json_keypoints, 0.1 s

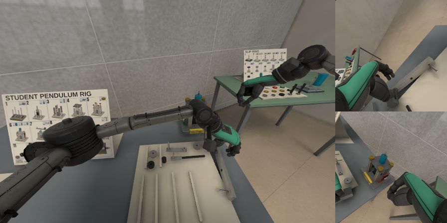R 644 -262 954, -11 16 -98, 79 61 1, 0, tips 14 45 123, 18 52 125, 7 51 124, -10 43 56, -22 42 51. L 487 -163 832, 12 -5 -99, 4 100 -4, 30, tips 15 -24 124, 24 -69 125, 6 -69 125, -10 -40 66, -22 -39 60. Base. Head 6 21. Camera 203 10 1209, 81 10 -57, 10 -99 -3
{"right": {"points": [657.6, -280.8, 1071.8, 636.6, -268.1, 953.9, 652.3, -255.8, 954.1], "thumb": [13.5, 44.6, 123.3], "index": [17.8, 51.9, 124.8], "middle": [7.0, 50.9, 123.9], "ring": [-10.5, 42.9, 55.8], "little": [-22.1, 42.1, 50.8]}, "left": {"points": [473.0, -157.4, 950.7, 488.1, -137.8, 830.7, 486.0, -187.8, 832.7], "thumb": [15.1, -24.2, 124.4], "index": [23.7, -69.5, 125.2], "middle": [6.0, -69.1, 124.8], "ring": [-10.1, -40.3, 66.3], "little": [-21.7, -38.9, 59.7]}, "base": [0.0, 0.0, 0.000], "head": [0.107, 0.362]}

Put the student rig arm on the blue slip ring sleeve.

{"right": {"points": [657.4, -280.8, 1071.8, 636.3, -268.2, 953.9, 652.1, -255.9, 954.1], "thumb": [19.0, 72.7, 108.7], "index": [19.3, 36.8, 117.8], "middle": [5.2, 39.1, 117.2], "ring": [-10.2, 42.6, 56.0], "little": [-21.4, 41.3, 51.1]}, "left": {"points": [472.3, -158.0, 946.7, 487.3, -138.6, 826.6, 485.2, -188.3, 828.6], "thumb": [15.1, -24.5, 124.5], "index": [23.7, -69.7, 125.2], "middle": [6.0, -69.3, 124.9], "ring": [-10.1, -40.0, 66.1], "little": [-21.2, -39.1, 59.1]}}
